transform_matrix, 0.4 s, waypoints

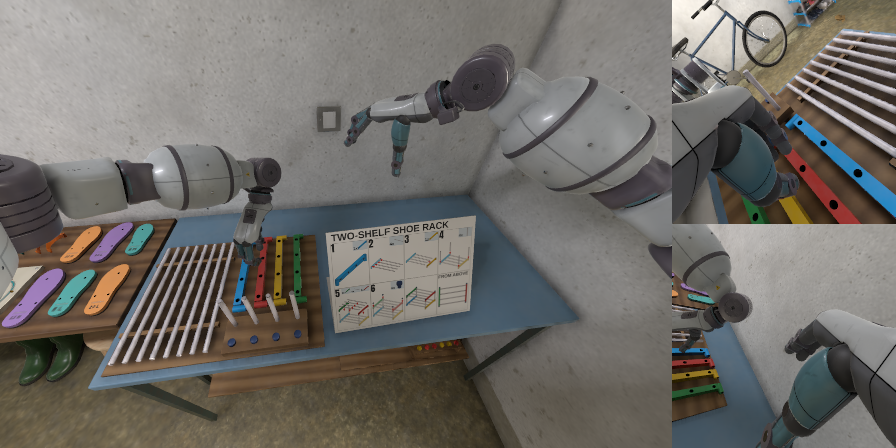R 692 -165 422, 20 20 -96, 67 69 28, 119, tips 21 -14 152, 30 130 154, 6 130 155. L 668 183 124, 3 0 -100, 95 -30 3, 27, tips 21 -34 153, 29 -81 154, 5 -82 154. Base. Head -7 43. Camera 174 -10 690, 72 -9 -69, -12 -99 0
right matrix: -0.716 0.667 0.203 0.692 0.698 0.688 0.199 -0.165 -0.007 0.284 -0.959 0.422; gripper: 0.119; thumb: 0.021 -0.014 0.152; index: 0.030 0.130 0.154; middle: 0.006 0.130 0.155
left matrix: 0.299 0.954 0.029 0.668 0.954 -0.299 0.003 0.183 0.011 0.027 -1.000 0.124; gripper: 0.027; thumb: 0.021 -0.034 0.153; index: 0.029 -0.081 0.154; middle: 0.005 -0.082 0.154
base: 0.000 0.000 0.000
head: -0.121 0.759

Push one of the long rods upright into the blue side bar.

right matrix: -0.716 0.668 0.203 0.691 0.698 0.688 0.198 -0.160 -0.007 0.283 -0.959 0.422
left matrix: -0.006 1.000 0.028 0.659 1.000 0.006 0.007 0.209 0.007 0.028 -1.000 0.129; thumb: 0.022 -0.034 0.153
